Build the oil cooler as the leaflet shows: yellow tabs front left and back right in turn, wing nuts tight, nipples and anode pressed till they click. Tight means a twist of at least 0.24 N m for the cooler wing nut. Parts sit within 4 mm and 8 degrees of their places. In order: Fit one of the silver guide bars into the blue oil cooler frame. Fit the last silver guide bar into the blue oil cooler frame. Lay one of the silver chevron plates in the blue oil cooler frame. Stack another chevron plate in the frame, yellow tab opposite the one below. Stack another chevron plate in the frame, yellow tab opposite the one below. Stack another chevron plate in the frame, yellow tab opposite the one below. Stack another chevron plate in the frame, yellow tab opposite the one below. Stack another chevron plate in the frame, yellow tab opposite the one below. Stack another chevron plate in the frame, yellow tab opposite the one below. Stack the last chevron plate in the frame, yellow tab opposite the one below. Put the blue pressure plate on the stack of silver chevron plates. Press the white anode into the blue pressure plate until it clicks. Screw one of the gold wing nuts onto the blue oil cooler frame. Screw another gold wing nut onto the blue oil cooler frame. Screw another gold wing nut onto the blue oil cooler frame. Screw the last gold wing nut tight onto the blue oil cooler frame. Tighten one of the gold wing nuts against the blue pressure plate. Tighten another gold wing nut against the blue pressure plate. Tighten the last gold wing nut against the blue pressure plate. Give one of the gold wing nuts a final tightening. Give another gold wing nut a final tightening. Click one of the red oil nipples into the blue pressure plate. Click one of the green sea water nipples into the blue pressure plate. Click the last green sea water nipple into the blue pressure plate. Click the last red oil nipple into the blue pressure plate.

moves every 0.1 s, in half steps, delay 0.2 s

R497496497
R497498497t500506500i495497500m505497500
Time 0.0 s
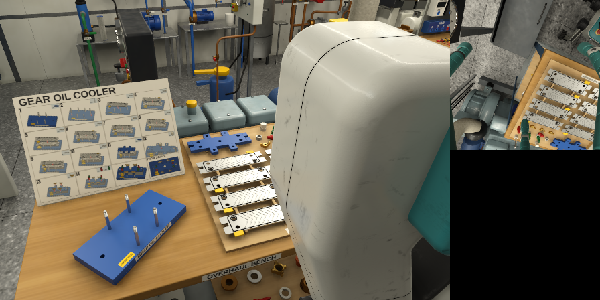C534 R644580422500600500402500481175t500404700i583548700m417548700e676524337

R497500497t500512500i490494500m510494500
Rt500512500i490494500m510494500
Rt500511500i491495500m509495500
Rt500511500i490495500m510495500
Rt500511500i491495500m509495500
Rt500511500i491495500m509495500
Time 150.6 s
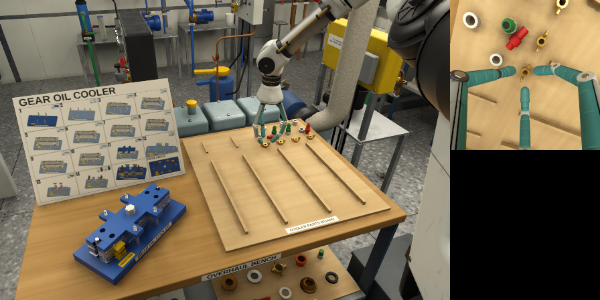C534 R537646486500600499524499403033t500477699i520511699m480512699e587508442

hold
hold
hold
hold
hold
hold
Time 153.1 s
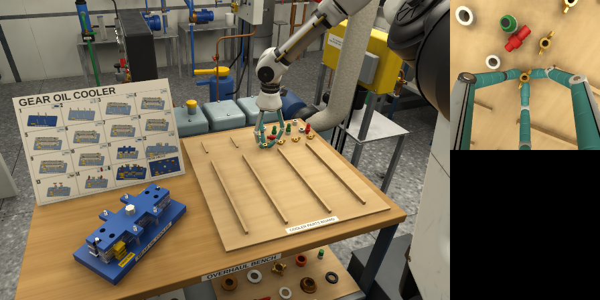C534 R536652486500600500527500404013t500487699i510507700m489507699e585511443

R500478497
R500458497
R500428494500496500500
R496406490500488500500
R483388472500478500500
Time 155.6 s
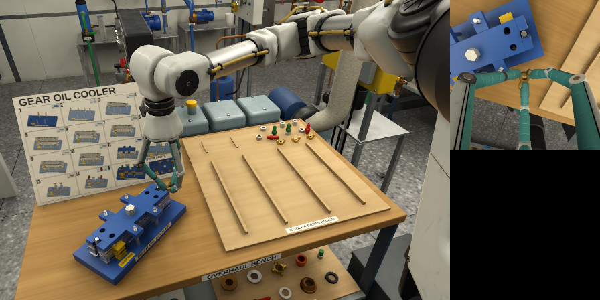C534 R465625397501600499598500520012t500487699i510506699m489506699e549546440

R435512411501470502500t500508497i493493497
R458524441500480500500
R478528469498488501500
R495522488
hold
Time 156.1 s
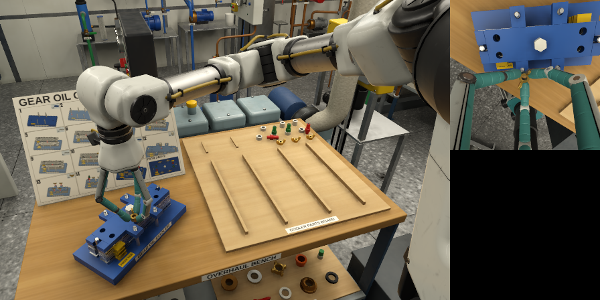C534 R451627377500600500591500542012t500487699i510506699m489506699e527559428

R500502497501500502500
Rm506494498
R502498496
R503496497
R504498499
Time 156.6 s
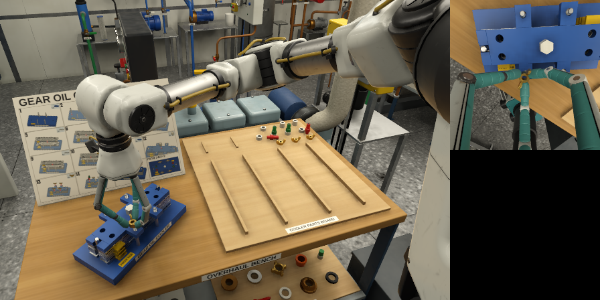C534 R450631376500600500589500545012t500487699i510506699m489506699e526560427

R506502500
R504504499
R503508497
R503508497
R503510497
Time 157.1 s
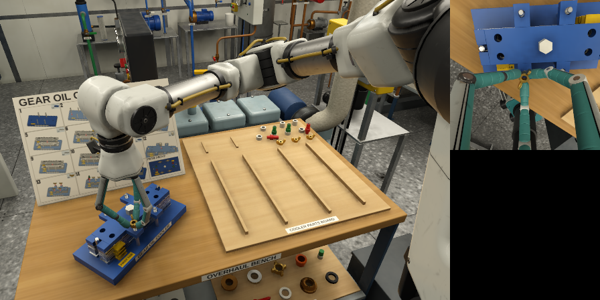C534 R450631376500600500589500545012t500486699i510506699m489506699e527560427

R502510499
R502508499500508500500
R502504496500548500500
R503502495500594500500
R503502495500626500500t500510497i491492496m508492496
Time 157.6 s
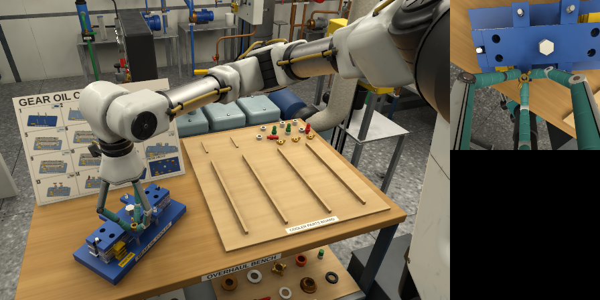C534 R450634376500600499591500542012t500487699i510506699m489506699e527561427

R502502496500638500500t500511497i488493496m508489496
R502502496500640500500i487493495m508489495
R502502496500640500500i487494495
R500502494500640500500i487494495m507488495
R500502494500642500500m507488496
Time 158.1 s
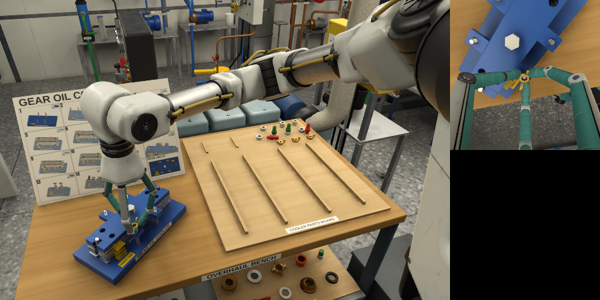C534 R450634376499600500586500449012t500487699i511504699m490507698e528566425

R499500496500642500500
R499500496500642500500
R497502497500640500500i487495496
R497502497500640500500
R499502498500642500500e502516490
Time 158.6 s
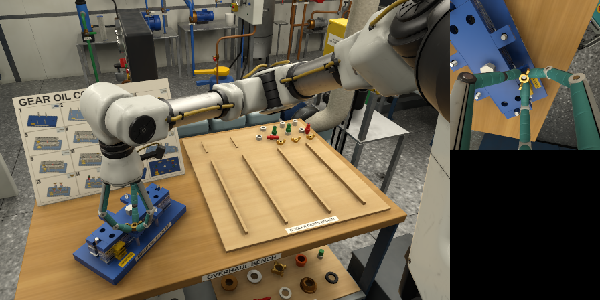C534 R450634376499600500496500400012t500487699i510504699m490506698e529573421

R499500498500642500500e502508496
R497500500500642500500e500494506
R500502500500640500500e503502500
R500502500500640500500e502494506
R501502502500642500500i488496496m508488496
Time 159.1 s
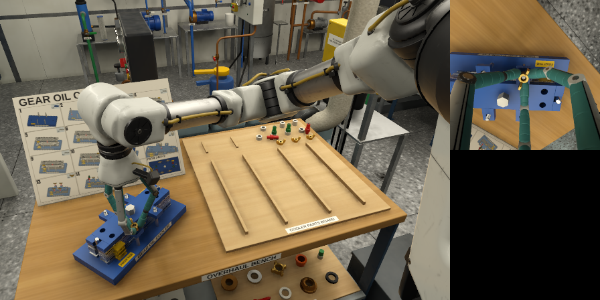C534 R450634376500600501410500457012t500486699i510504699m489505698e529577418

R501502502500642500500e504496505
R501502502500642500500e504498505
R504502502500640500500e504490510
R504502502500642500500
R506502500500642500500e507500505
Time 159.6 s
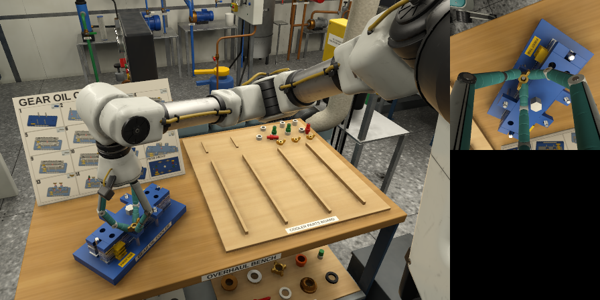C534 R449634376501600500413500550012t500486699i508505699m488505699e529577418

R506502500500642500500i490494496
R504502499500640500500e509516492
R506502498500632500500
R506502498500592500500
R505502496502548499500
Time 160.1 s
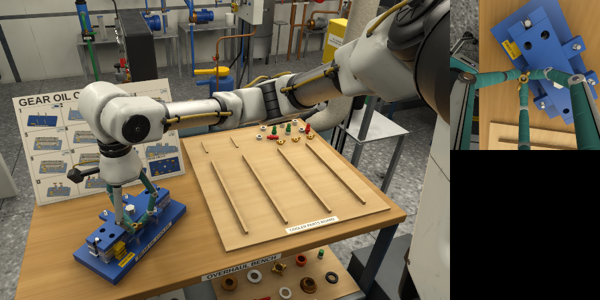C534 R449634377500600499514501599012t500487699i508505699m488505699e530578418

hold
hold
hold
R505478496t500509497i493495497m507492496
R505460496500492500500t500503499i498498499m503497499
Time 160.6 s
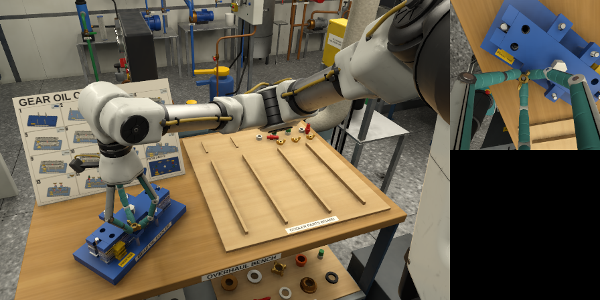C534 R450634377501600500544500590012t500486699i509505699m488505699e530581415

R503456495500452500500t500499500i500501500m499500500e490454531
R503464495498406501500t500498500i501501500m498501500e489436542
R503484495500374500500t500495501i505503501m495503501e492440539
R502494496500364500500t500496501i506503501m497503501e495456528
R503498495500362500500i505503500m498503500
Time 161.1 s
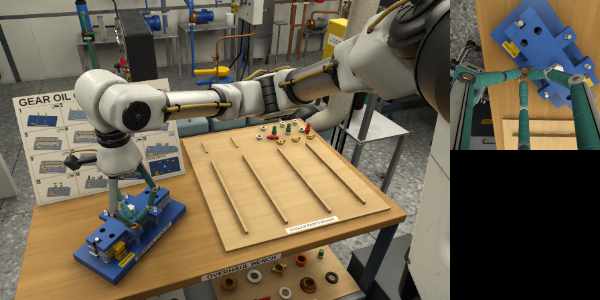C534 R450628376501600500509500600013t500485699i509506699m487505699e528575419

R502496496500362500500m499502500
R503498495499362498500i502501500m499502500
R502496496499362498500
R503498495500360500500
R503496495500360500500
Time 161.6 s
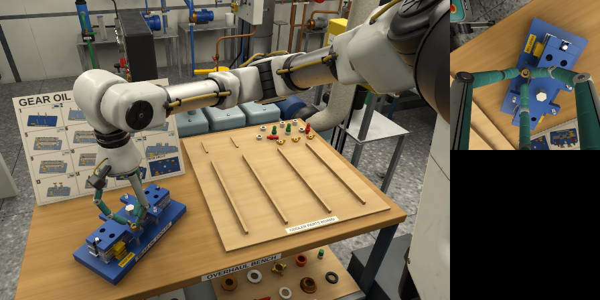C534 R450628376501600501417500556022t500482700i515509699m485508699e527567424

R503498495500360500500
R502496496500362500500
R502498496500362500500e499470514
R502498496500362500500
R503498495500360500500
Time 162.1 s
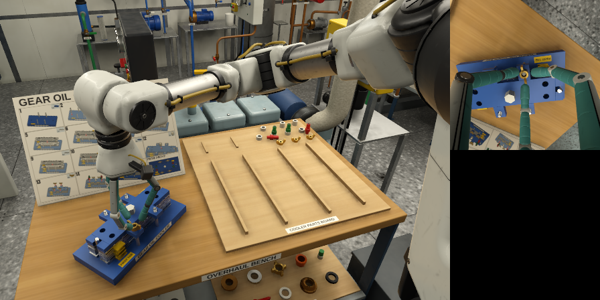C534 R450628375500600501412500453023t500482700i515509699m485509699e526562426

R503498495500360500500
R503496495500360500500
R502498496500362500500
R502496496500362500500
R502498496500362500500
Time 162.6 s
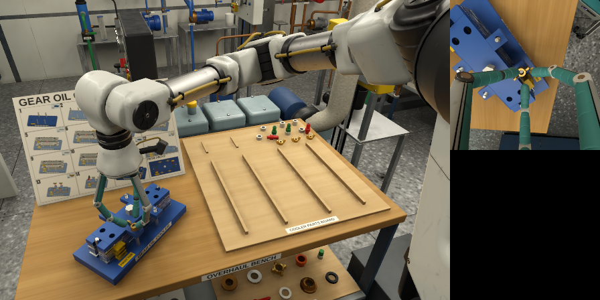C534 R450628375499600500500500400023t500482700i515509699m485509699e525557428

R503498495500360500500
R503498495500364500500
R502500496500390500500
R502504496500420500500
R500516497500456500500
